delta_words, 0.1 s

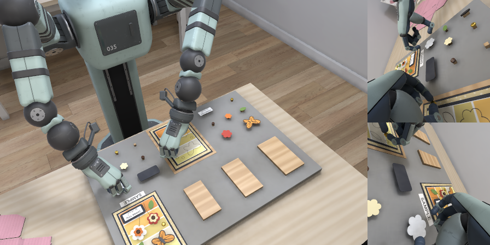R -215 675 404, 0 100 1, 87 1 -49, 27, tips 13 12 90, 13 67 91, 5 36 63, -8 34 56. L -71 674 512, 0 100 1, 49 -1 87, 1, tips 14 -27 90, 16 -45 91, 5 -36 58, -8 -35 51. Base. Camera 1516, -4 73 68, 100 5 0

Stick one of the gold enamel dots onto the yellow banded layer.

R right 0 open 1t500500500i500500501m500500500r500500500 L right 16 down 1 near 6 tipaway 0 close 1t500498499i500502499m500500500r500500500 B500500500
